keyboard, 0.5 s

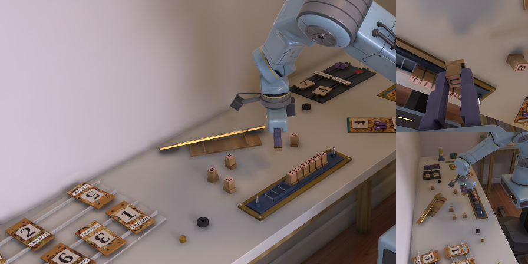R 112 702 1162, 0 100 1, 7 -1 100, 16. Camera 788, -5 50 86, 99 11 0

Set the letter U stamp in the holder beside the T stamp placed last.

> a3 f2 s87 q39 l1 x16
